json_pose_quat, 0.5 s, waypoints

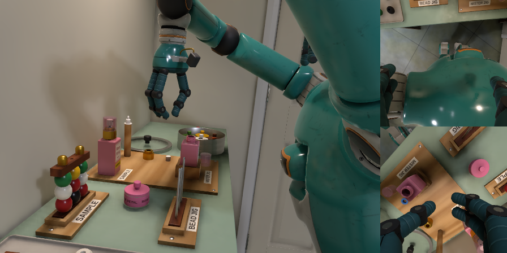R 451 36 1045, -1 0 -100, 52 86 0, 22, tips 0 -20 146, 12 19 147, -12 19 146. L 175 96 1183, -1 1 -100, 0 -100 -1, 126, tips 0 75 145, 12 -74 147, -12 -74 147. Base. Camera 263 627 1154, 22 -95 -22, -97 -24 8
{"right": {"position": [0.451, 0.036, 1.045], "rotation": [0.005, -0.268, -0.964, 0.001], "gripper": 0.022, "thumb": [0.000, -0.020, 0.146], "index": [0.012, 0.019, 0.147], "middle": [-0.012, 0.019, 0.146]}, "left": {"position": [0.175, 0.096, 1.183], "rotation": [0.004, -1.000, -0.001, 0.004], "gripper": 0.126, "thumb": [0.000, 0.075, 0.145], "index": [0.012, -0.074, 0.147], "middle": [-0.012, -0.074, 0.147]}, "base": [0.000, 0.000, 0.000]}

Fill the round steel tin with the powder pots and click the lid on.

{"right": {"position": [0.473, 0.134, 0.984], "rotation": [0.003, -0.267, -0.964, -0.003], "thumb": [0.000, -0.020, 0.145]}, "left": {"position": [0.174, 0.095, 1.183]}}
